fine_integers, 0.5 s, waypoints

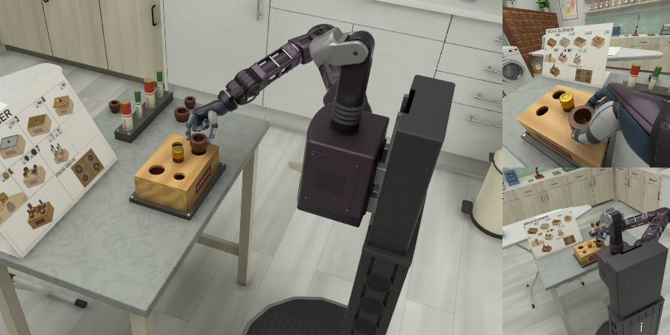R 445 -85 129, -9 69 -72, 99 13 -1, 27, tips 12 13 104, 12 68 105, 5 38 53, -9 35 47, -18 35 43. Base. Camera -91 988 996, 26 -73 -63, -93 -37 5
44527,-8495,12858,-16392,-18592,-6585,2734,1197,1262,10443,1247,6750,10536,540,3760,5268,-879,3543,4715,-1838,3527,4267,0,0,0

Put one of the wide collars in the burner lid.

44538,-8442,10574,-16389,-18598,-6586,1217,1257,2559,10247,1359,5494,10367,540,3762,5260,-897,3559,4699,-1804,3528,4256,-3,-2,0
